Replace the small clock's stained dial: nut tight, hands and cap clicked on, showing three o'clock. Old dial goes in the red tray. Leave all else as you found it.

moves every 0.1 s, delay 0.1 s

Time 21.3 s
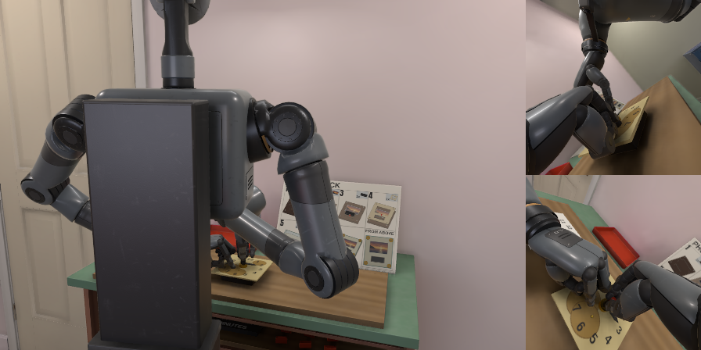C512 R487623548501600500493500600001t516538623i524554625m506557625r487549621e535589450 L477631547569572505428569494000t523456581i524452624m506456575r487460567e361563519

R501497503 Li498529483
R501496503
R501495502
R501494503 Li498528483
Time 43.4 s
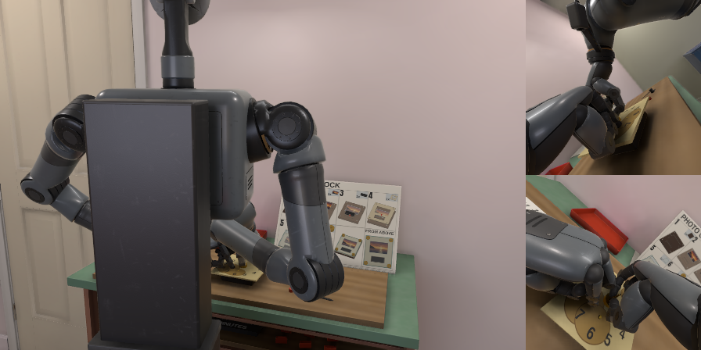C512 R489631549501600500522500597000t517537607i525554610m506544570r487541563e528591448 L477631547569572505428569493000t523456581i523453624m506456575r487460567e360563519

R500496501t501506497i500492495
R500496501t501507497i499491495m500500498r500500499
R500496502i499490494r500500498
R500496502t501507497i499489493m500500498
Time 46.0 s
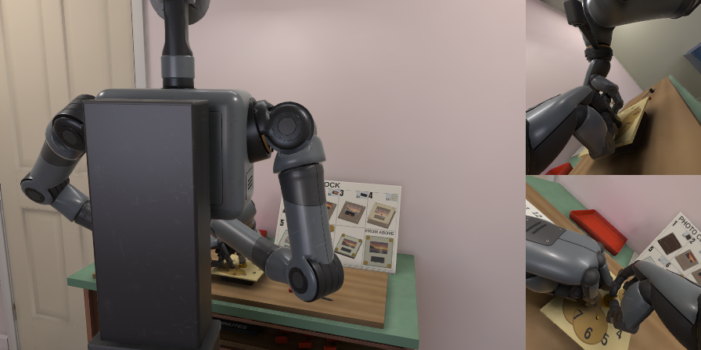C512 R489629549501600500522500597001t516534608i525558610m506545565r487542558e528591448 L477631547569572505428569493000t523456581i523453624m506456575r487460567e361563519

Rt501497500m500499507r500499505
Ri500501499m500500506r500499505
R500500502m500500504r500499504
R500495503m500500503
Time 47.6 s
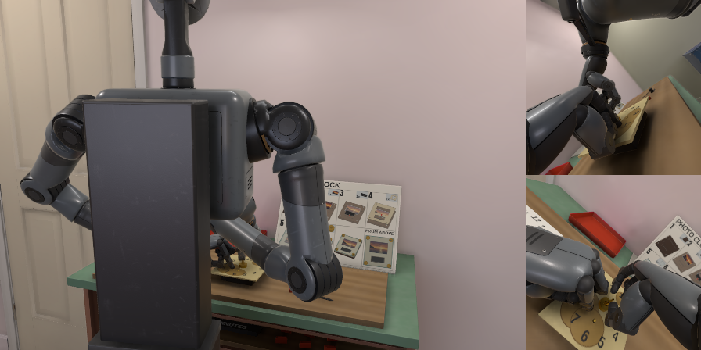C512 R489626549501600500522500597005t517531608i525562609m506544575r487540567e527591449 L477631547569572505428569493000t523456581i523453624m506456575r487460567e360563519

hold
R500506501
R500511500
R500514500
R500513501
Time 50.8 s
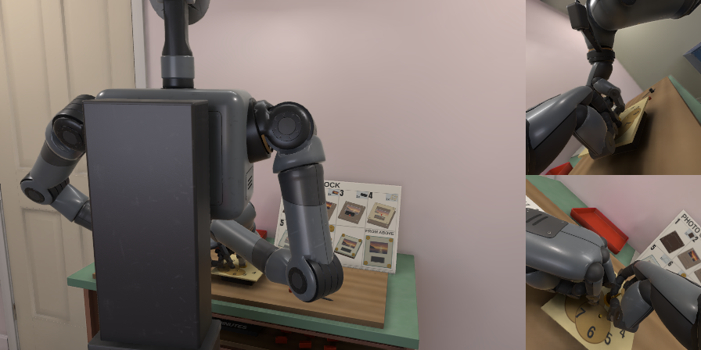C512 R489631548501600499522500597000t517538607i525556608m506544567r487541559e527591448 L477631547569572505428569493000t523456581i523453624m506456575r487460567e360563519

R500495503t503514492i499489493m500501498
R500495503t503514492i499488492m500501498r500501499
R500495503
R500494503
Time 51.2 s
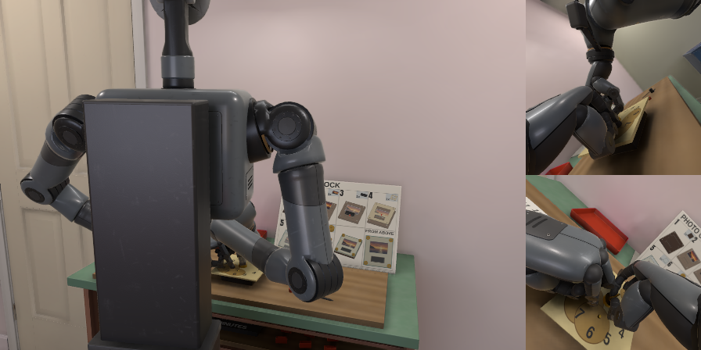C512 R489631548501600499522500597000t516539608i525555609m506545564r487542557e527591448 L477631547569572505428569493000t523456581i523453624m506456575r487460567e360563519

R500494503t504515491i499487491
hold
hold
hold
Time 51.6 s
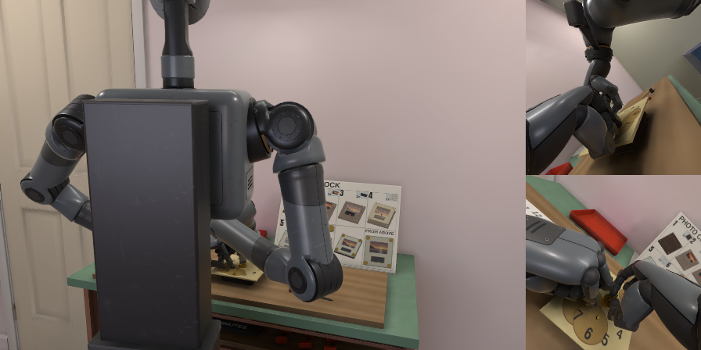C512 R489630549501600500522500597000t516539608i525554608m506545564r486542557e527591448 L477631547569572505428569493000t523456581i523453624m506456575r487460567e360563519

R500501502
hold
Li498525485
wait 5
Rt503512493i499491494
Rt501503498i500497498
Rt500499500i500501500 Li498524486
Rt500498500i500502500
Rt500498500i500503500
Rt500497500i500503500
Rt501493499i501506500m500499502r500499502
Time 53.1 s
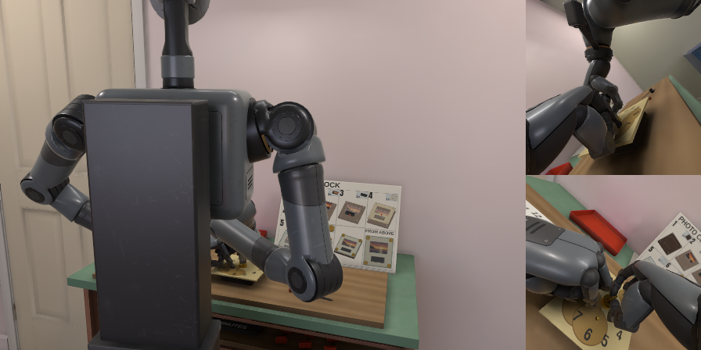C512 R489629549501600500522500597000t516536608i525557608m506545564r486542557e527591448 L477631547569572505428569493000t523456581i523453624m506456575r487460567e360563519

Rt501494499i500504500m500500506r500499505
Rt501497500m500499507r500499505
Rt501499500m500499507r500499506
R500500502i500501501m500500505r500499505
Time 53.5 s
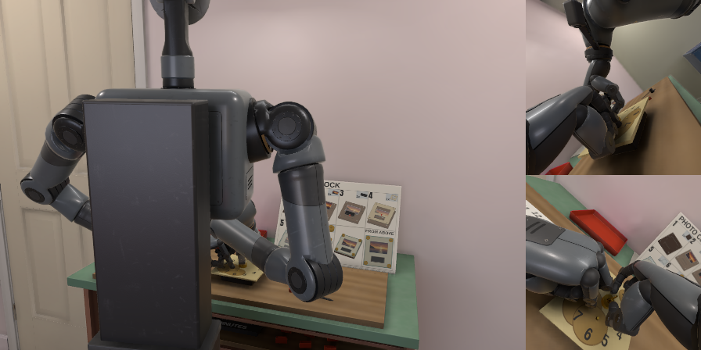C512 R489630549501600500522500597004t517531608i525561608m506543571r487541562e527591448 L477631547569572505428569493000t523456581i523453624m506456575r487460567e360563519

R500494502
R500490503m500500502r500500502
R500493503m500500501
hold
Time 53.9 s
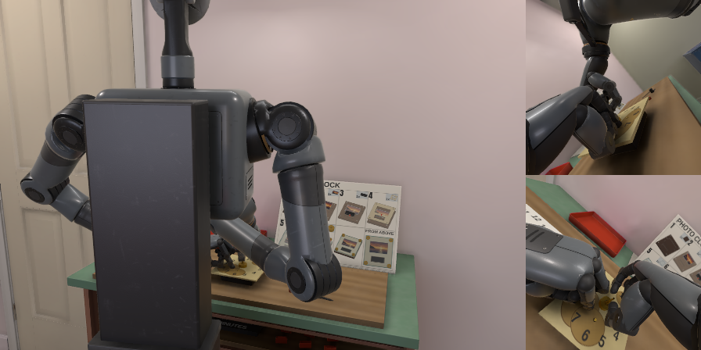C512 R489626549501600500522500597005t517531608i525562609m506544574r487540566e527591449 L477631547569572505428569493000t523456581i523453624m506456575r487460567e360563519

hold
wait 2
R500506501
R500512500
R500515500
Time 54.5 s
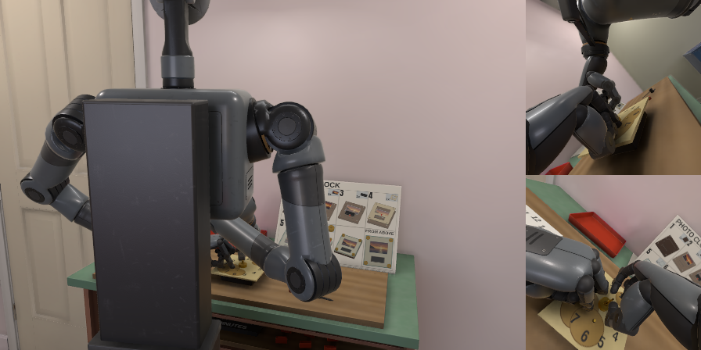C512 R489628549501600500522500597005t517531608i525562609m506544575r487540566e527591448 L477631547569572505428569493000t523456581i523453624m506456575r487460567e360563519

R499514501
R499509502
hold
R500504502t500501501
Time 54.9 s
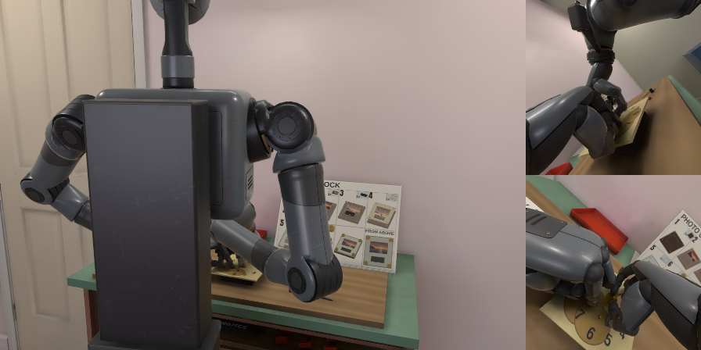C512 R489632549501600500522500597005t517530607i525561609m506544575r487540566e527591448 L477631547569572505428569494000t523456581i523453624m506456575r487460567e360563519

hold
Rt501502501i500497500
Rt500504500i499495500
hold
R500504502i499495500
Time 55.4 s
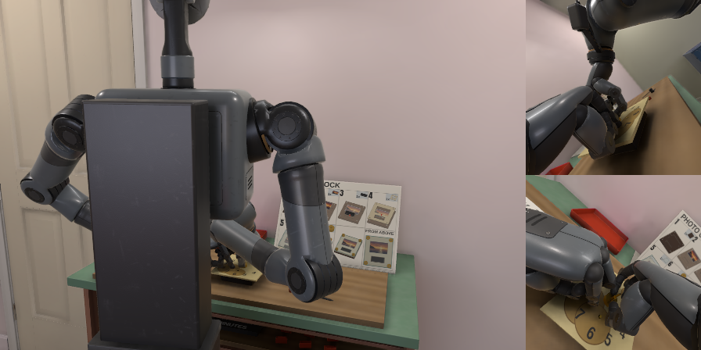C512 R489632549501600500522500597002t517532607i525558609m506544575r487540566e527591448 L477631547569572505428569494000t523456581i523453624m506456575r487460567e361563519

Rt501503500i500495500
Ri500495500
Rt501504500i500500501
hold
Rt501505500i500501500
hold
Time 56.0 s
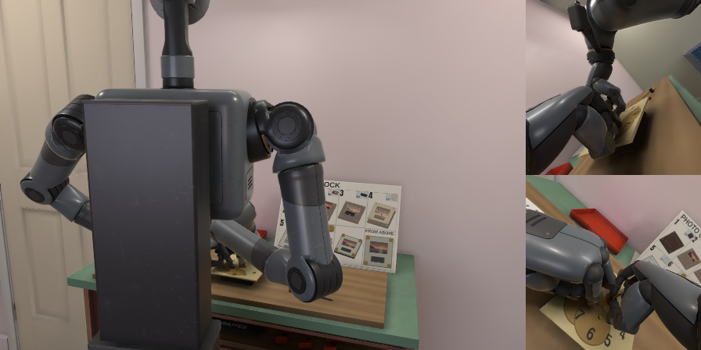C512 R489631549501600500522500597000t516535607i525556609m506544575r487540566e527591448 L477631547569572505428569494000t523456581i523453624m506456575r487460567e360563519

Rt501505500
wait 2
Rt501499500
Rt502506497i500493496m500500499r500500499
Rt503512494i499488493m500500497r500500497
Rt504517491i499485490
R500503502m500500497r500500497
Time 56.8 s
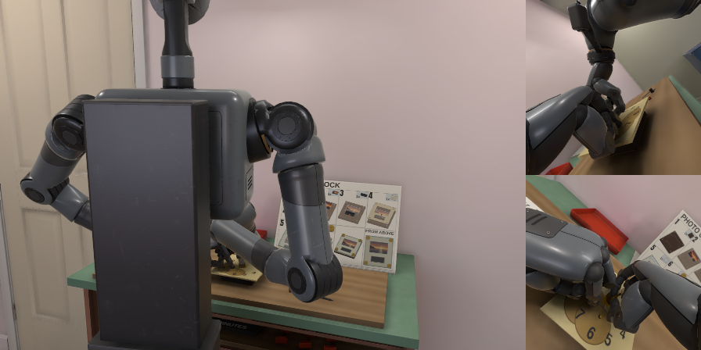C512 R489632549501600500522500597000t517537607i525555608m506544572r487540564e527591448 L477631547569572505428569494000t523456581i523453624m506456575r487460567e360563519

R500502502m500500497r500500497
R500501502m500500497r500500497
R500500502m500500497r500500497
R500499502
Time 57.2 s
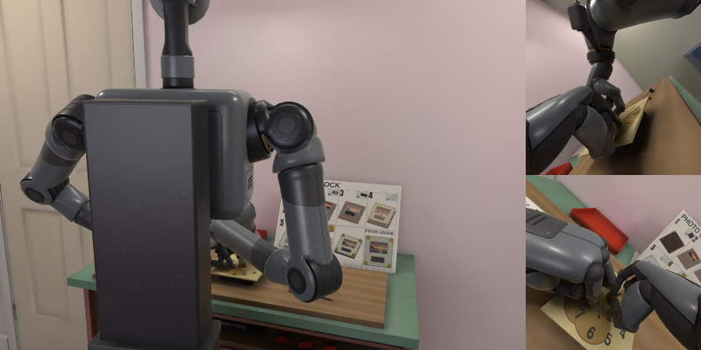C512 R489631548501600500522500597000t517537607i525555608m506544568r487540560e527591448 L477631547569572505428569493000t523456581i523453624m506456575r487460567e360563519

R500498502m500500497r500501497
R500497502
R500496502t504517490i499484490m500500497 Li498525486
R500495503m500501498r500501499
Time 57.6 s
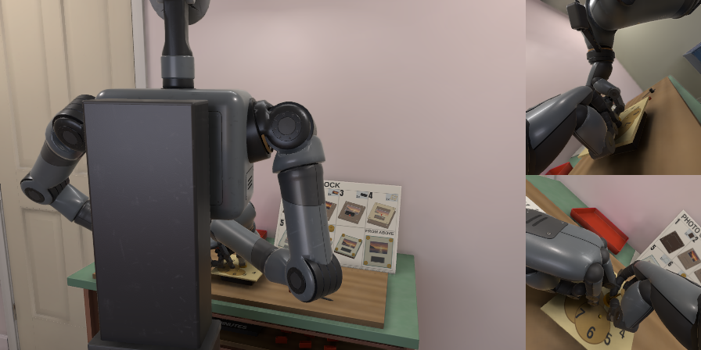C512 R489631548501600499522500597000t517539607i525555609m506544565r487541557e527591448 L477631547569572505428569493000t523456581i523453624m506456575r487460567e360563519

R500495502i499483489m500501498
R500495502 Li498524487
R499494502t504518490i499482487r500501499
Li498523487
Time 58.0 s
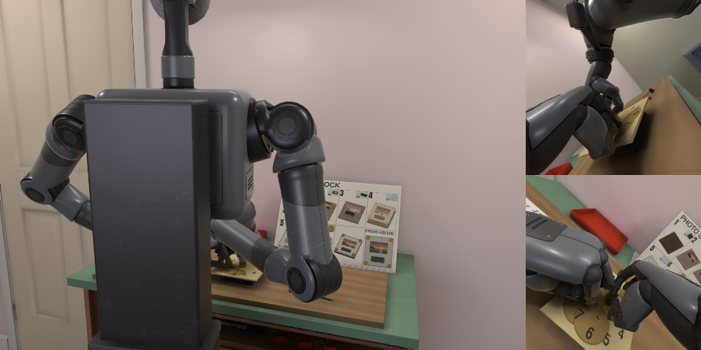C512 R489630549501600499522500597000t516539608i524554611m506545563r486542557e527591448 L477631547569573505428569493000t523457581i523453624m506456575r487460567e360563519

Li498524487
Li498523487
hold
R500501501
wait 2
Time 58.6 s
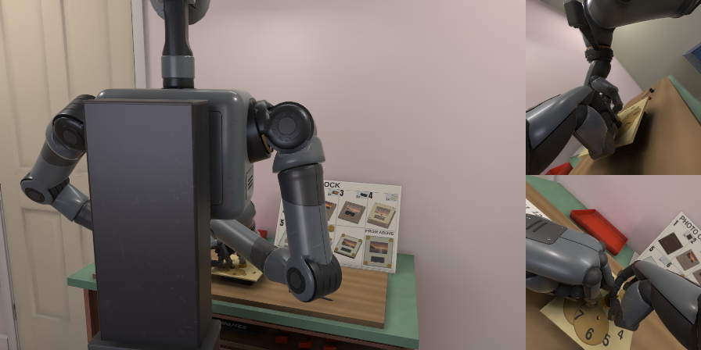C512 R489630549501600500522500597000t515539609i524554611m506545563r486543556e527591448 L477631547569573505428569493000t523456581i523453624m506456575r487460567e360563519

hold
R500501502
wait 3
Rt505517489i499483487
Rt502509495i499491494
Rt500499500i500499500
Ri500501500
Rt500498500i500502500
R500500501t500498499i500503499
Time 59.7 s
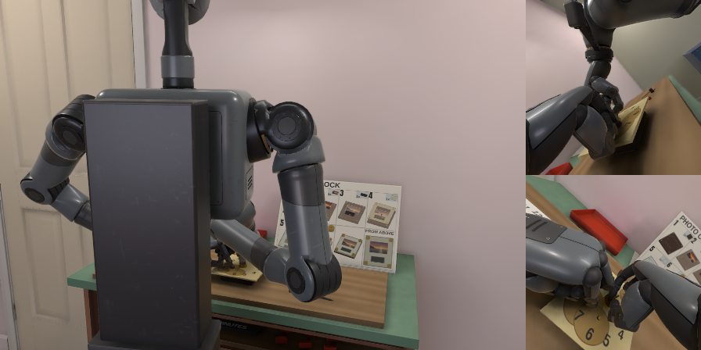C512 R489630549501600500522500597000t515537609i525555611m506545563r486543556e527591448 L477631547569572505428569493000t523456581i523453624m506456575r487460567e360563519

Rt500497499i500503499
Rt502493499i501507499m500499505r500498504
Rt502495499m500498507r500499505 Li498523487
Ri501503499m500499507r500499505
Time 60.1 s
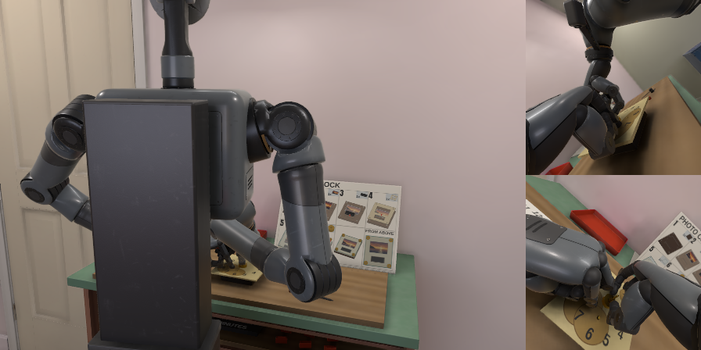C512 R488630549501600500522500597005t516531608i525561610m506543568r487542559e527591448 L477631547569572505428569494000t523456581i523453624m506456575r487460567e360563519

Rt501500500m500500506r500499506
R500497502m500501504r500499505
R501490503m500501503r500499504
R501489503
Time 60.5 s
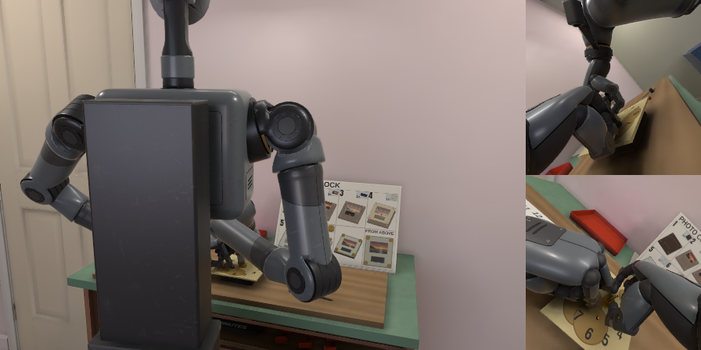C512 R489628549501600500522500597005t517531608i525562609m506544574r487540566e527591448 L477631547569572505428569493000t523456581i523453624m506456575r487460567e360563519

Rm500500501
R500500502499500500500
hold
hold
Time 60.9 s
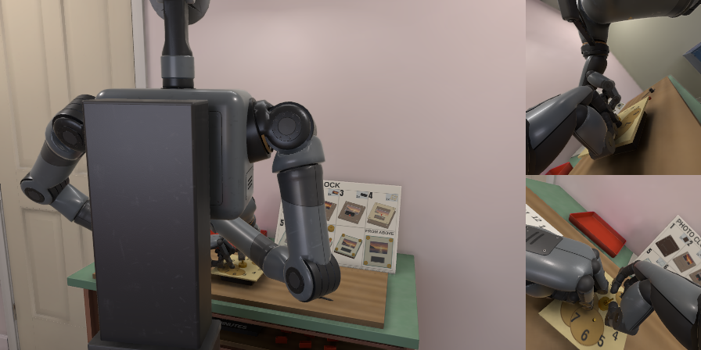C512 R489626549501600499522501597005t517531608i525562609m506544575r487540566e526591449 L477631547569572505428569494000t523456581i523453624m506456575r487460567e360563519

Rt500496500i500503500 L497515500
Rt500491501i501509500 L499512501i498522487
Rt500491501 L501510501
Rt500494500 L501508501
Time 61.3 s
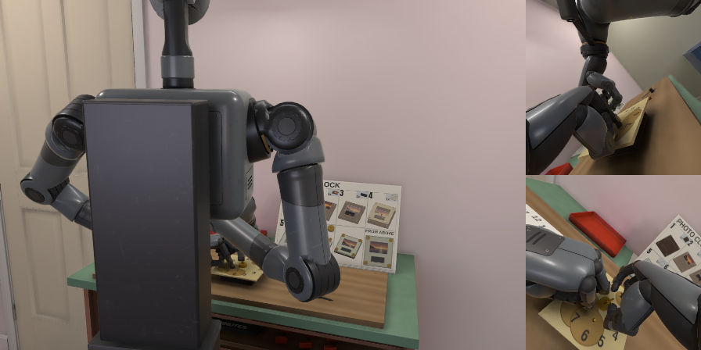C512 R489626549501600499522501597016t517524609i526569609m506544575r487540566e526591449 L478631547568573505427568493000t523456581i523457622m506456575r487460567e361563519

Rt500498499 L500508501i499520487
L499508501i499518488
L499508501i499517489
L498508501i499515491
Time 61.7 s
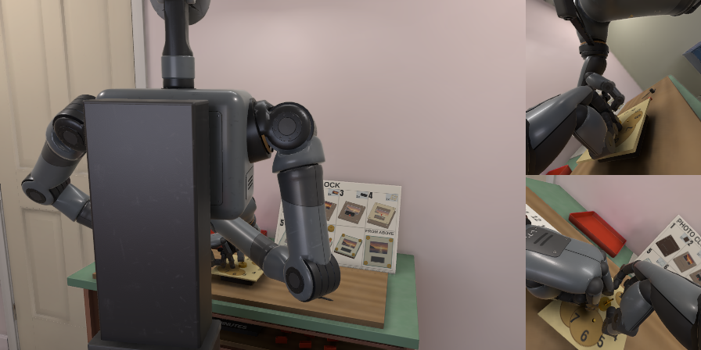C512 R489626549501600499522501597019t517522608i526571609m506544575r487540566e526591449 L479630547568574505427568493000t523456581i523461620m506456575r487460567e361563519

Li499514492
L498506501i499513492
L503495501i499513492
L506484503i499512493
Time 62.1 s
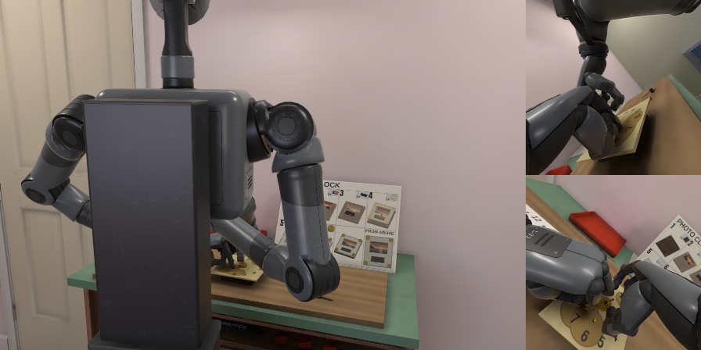C512 R489627549501600499522501597019t517522608i526571609m506544575r487540566e526591449 L480629547566575505426567493000t523457581i523463619m506456575r487460567e361563519

L500484511i500506497
L489493520500499501500i500497502
R500500500500504500500 L477500534500497503500i500496502
R500500500500508500500 L470502544499497504500i500496502
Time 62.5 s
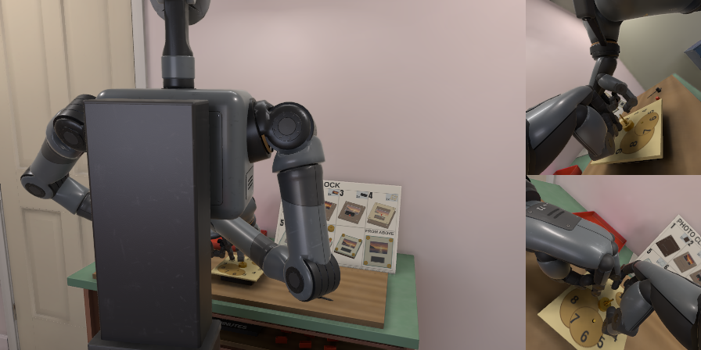C512 R489626549501600499524501597019t517522608i526571609m506544575r487540566e525591449 L475625556565576506424565491000t523457581i523456623m506456575r487460567e359557523

R500501500500514500500e489502503 L471506544499497504500i500498501
R500501499500519500500e495502510 L478512535500497503500i500498501
R500500499500523500500e499503516 L488516519
R500500499500524500500e498503520 L497516505
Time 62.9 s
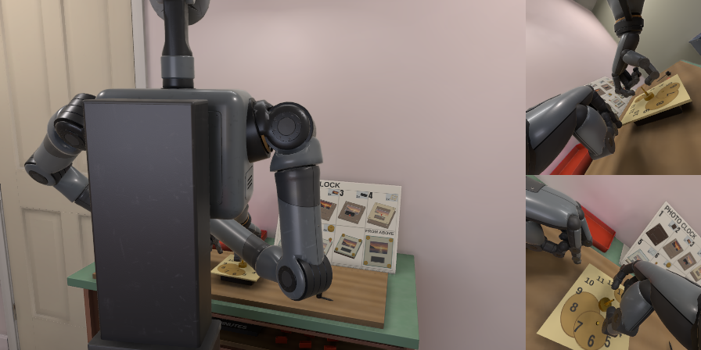C512 R489626549501600499550501587019t517522608i526571609m506544575r487540566e523592452 L465630571561579508422562488000t523456581i523453624m506456575r487460567e360552528

R500501498500524500500e494503518 L500511499
R500500498500523500500
R499500499500519500500
R499500499499515499500
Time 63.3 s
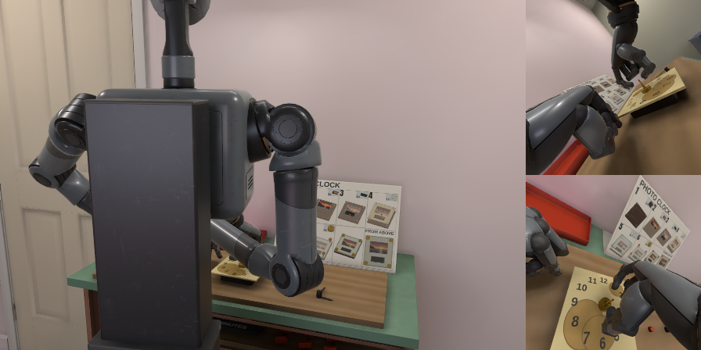C512 R489627549500600499576500566019t517522608i526571609m506544575r487540566e517593457 L465633571561579508422562488000t523456581i524453624m506456575r487460567e361554528

R500500499500510499500
R501500500500506500500
R501501500500503500500
hold
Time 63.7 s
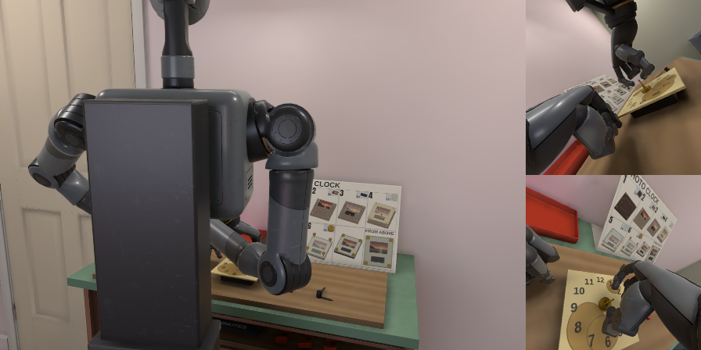C512 R489627548501600499582500557019t517522608i526571609m506544575r487540566e513593459 L465633571561579508422562488000t523456581i524453624m506456575r487460567e361554528

hold
hold
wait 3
R500499498
hold
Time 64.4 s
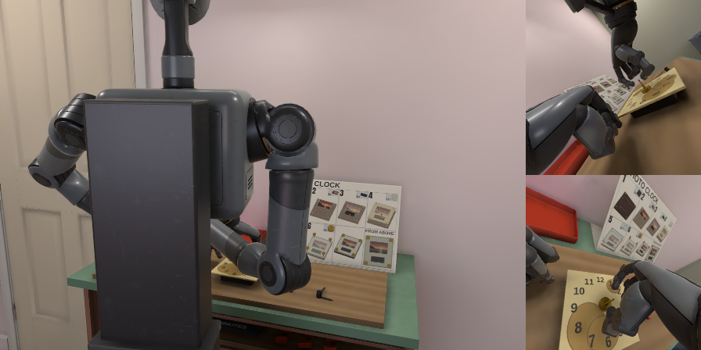C512 R489626548501600499582500557019t517522608i526571609m506544575r487540566e513593458 L465633571561579508422562488000t523456581i524453624m506456575r487460567e361554528

hold
hold
R500508500 L505500498
R500516499 L509500496
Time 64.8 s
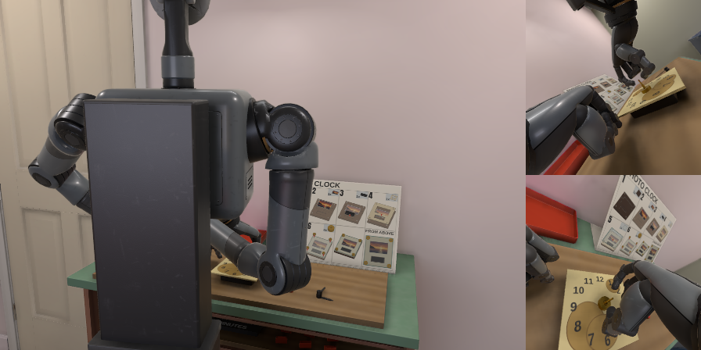C512 R489628548501600499582500557019t517522608i526571609m506544575r487540566e513593458 L466633570561579508422562488000t523456581i524453624m506456575r487460567e362554528

R500517499 L510500495
R500513500 L509500495
R500508500
Re503500502
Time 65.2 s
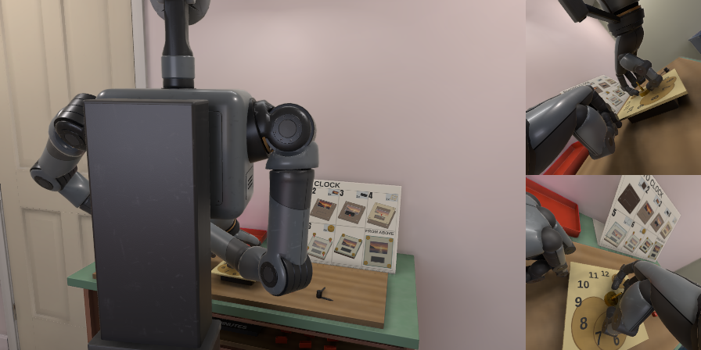C512 R489633548501600499582500557019t517522608i526571609m506544575r487540566e514593457 L469633569561579508422562488000t523456581i524453624m506456575r487460567e363556528

L500500500
hold
hold
Rt500505500i499495500
hold
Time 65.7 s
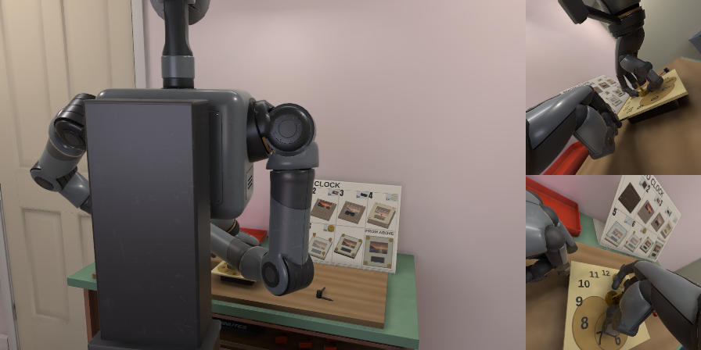C512 R489633548501600499582500557019t517522608i526571609m506544575r487540566e514593458 L469633569561579508422562488000t523456581i524453624m506456575r487460567e363556528

Ri499495500
Rt500502500i499495500
Ri499495500
Rt500497500i500499500
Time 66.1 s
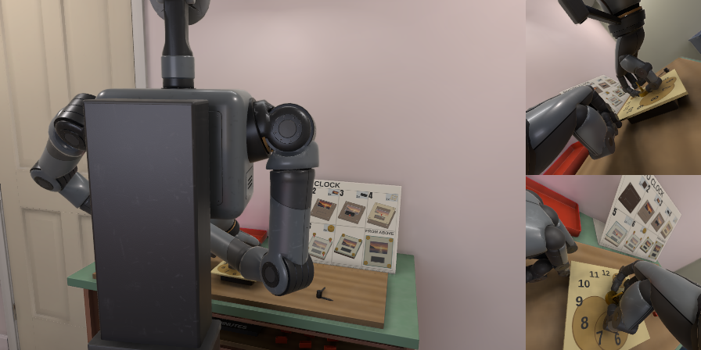C512 R489633548501600499582499557011t517527608i525564609m506544575r487540566e514593458 L469633569561579508422562488000t523456581i524453624m506456575r487460567e363556528

Rt501501499i500497498m500500499
Rt501506497i500494496m500500497r500500497
Rt501506498
Rt500504499i499494498m500500497r500500497
R500499500500496500500t500504499m500500497r500500497
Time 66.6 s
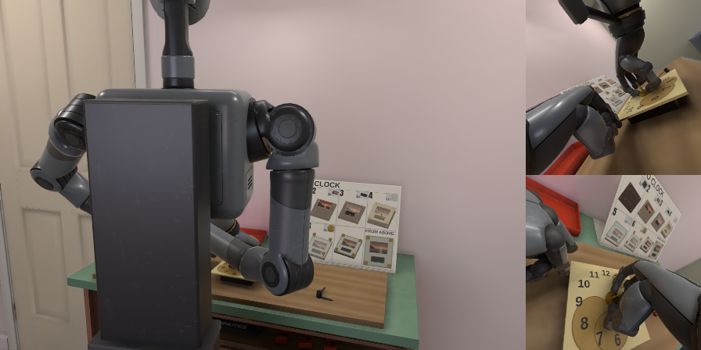C512 R489634548501600499582500557009t517527607i525563608m506544572r487540563e514593458 L469633569561579508422562488000t523456581i524453624m506456575r487460567e363556528

R501499500500489500500m500500497r500500497e517499499
R501500501500480500500t501505498m500500497r500500497
R501500502500473500500m500500497r500500497e536496497
R501500502499465500500i500493497m500500497
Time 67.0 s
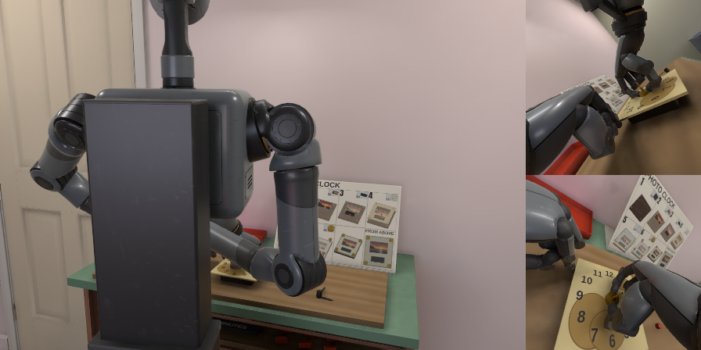C512 R489633548502600499564499577009t517528607i525563609m506544568r487540559e525592457 L469633569561579508422562488000t523456581i524453624m506456575r487460567e363556528

R501500503499454500500t501506498m500500497r500501498
R501501503500448501500t501507498i500491496m500500497e564480504
R500501503500447501500t501508497i499490495m500501498r500501499
R500500503499446500500r500501499
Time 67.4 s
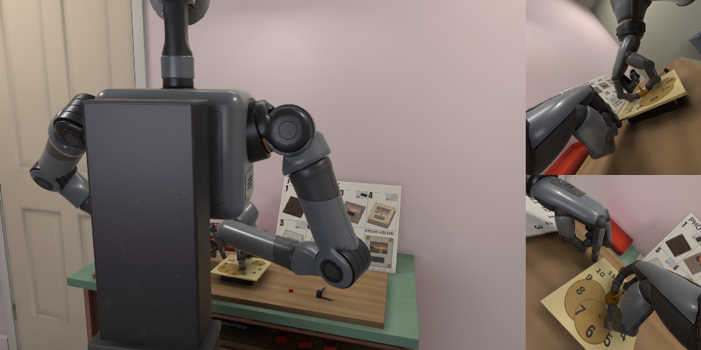C512 R489633550502600500495501600009t517528608i525562609m506544564r487541558e550585459 L469633569561579508422562488000t523456581i524453624m506456575r487460567e363556528

R499500503499446500500r500501499e558458536
R498501503499446501500r500501499
R497501502499447501500
R498500502499450501500
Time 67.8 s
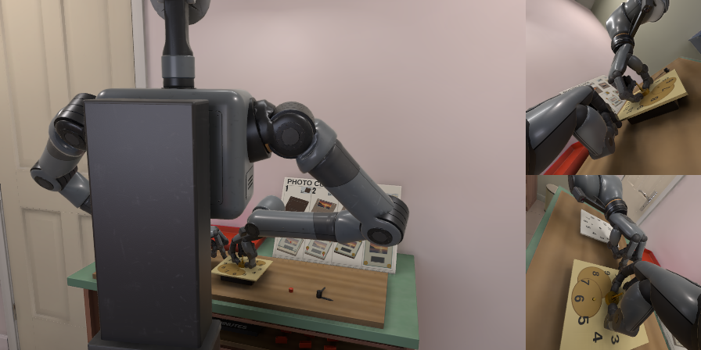C512 R488633551502600500424502565009t517528608i525562609m506545564r486542556e571565479 L470633569561579508422562488000t523456581i524453624m506456575r487460567e363556528

R499500501499452500500
R499501501499453500500e500463554
R499501501499452500500
R497500500499451500500
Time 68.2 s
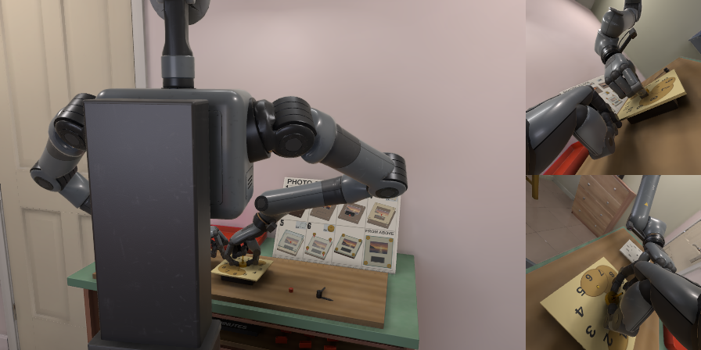C512 R487633551502600501400502499009t517528608i525562609m506545564r486543556e572549502 L469633569561579508422562488000t523456581i524453624m506456575r487460567e363556528

R497500499499449500500
R497500499499447500500
R497500498499445499500
R497500498499445499500
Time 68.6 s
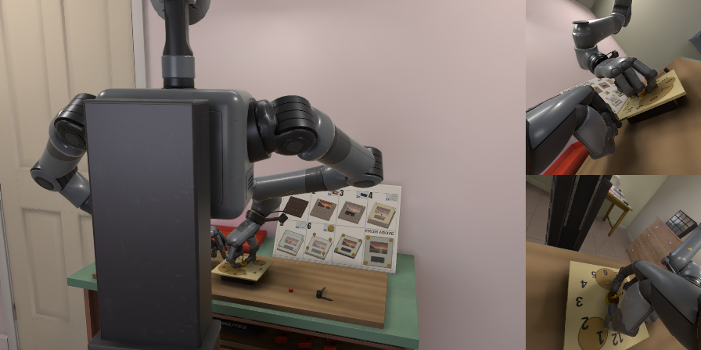C512 R486633550501600501430501429009t517528608i525562609m506545564r486543556e560549517 L469633569561579508422562488000t523456581i524453624m506456575r487460567e363556528

R498500497499445499500
R498499497499446499500e464496527
R499499497500446499500e466490526
R500499498500447499500e470488522
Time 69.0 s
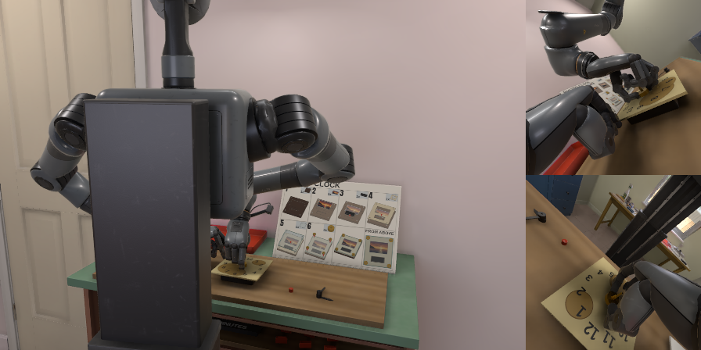C512 R486633549500600500503500400009t517528607i525563609m506545564r486543556e546547528 L469633569561579508422562488000t523456581i524453624m506456575r487460567e363556528

R500499498500456499500
R500499499500466499500
R501499499500471499500
R501499499500474499500
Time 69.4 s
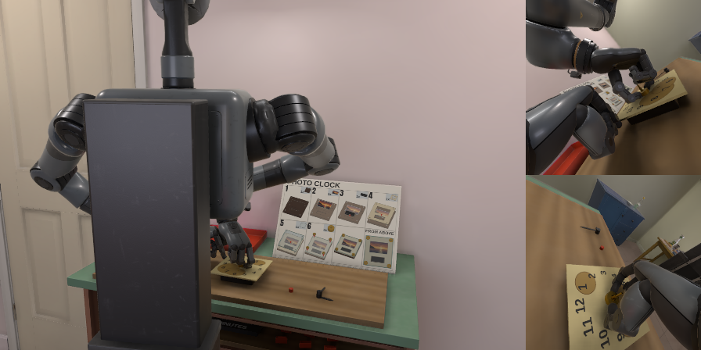C512 R486633549500600500556500417009t517528607i525563609m506545564r486543556e538545532 L469633569561579508422562488000t523456581i524453624m506456575r487460567e363556528

R500499499500484500500
R499499500500494500500
hold
hold
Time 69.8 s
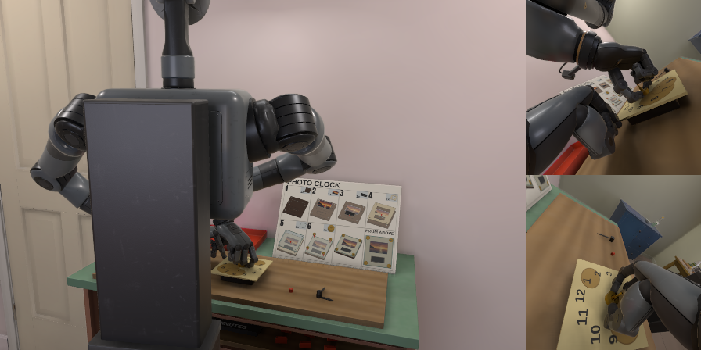C512 R486633548500600500568500427009t517528607i525563609m506545564r486543556e537544533 L469633569561579508422562488000t523456581i523453624m506456575r487460567e363556528

R500499500t501507497i499492496
R500498500t501503499i500497499
Rt500499500i500501500
R500498500t500498500
Rt500498500i500502500
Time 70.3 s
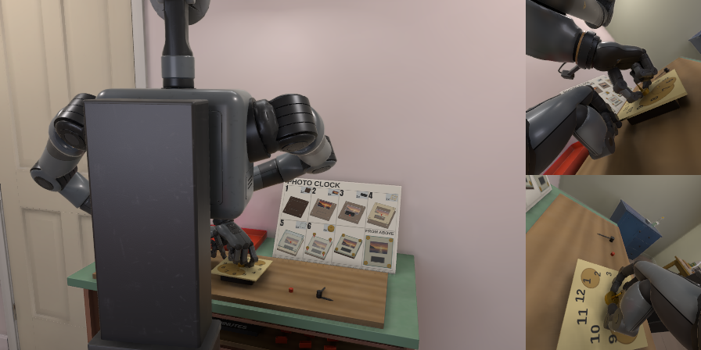C512 R486632549500600500568500426011t517527608i526564610m506545564r486543556e537544533 L469633569561579508422562488000t523456581i523453624m506456575r487460567e363556528

Rt500497500i500502499
Rt500495500i500506499m500500501r500500501
Rt500496500m500499505r500499505
Rt500498500m500500506r500497506
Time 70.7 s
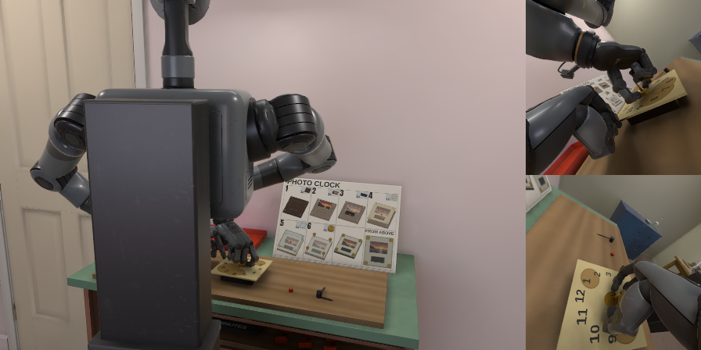C512 R486632549500600500568500426018t517522608i526569609m506545565r487542558e537544533 L469633569561579508422562488000t523456581i523453624m506456575r487460567e363556528

Rm500500506r500498507
R501500500m500500505r500499505
R501500500500502500500m500499505r500500504
R501500500500511500500 Li500501500
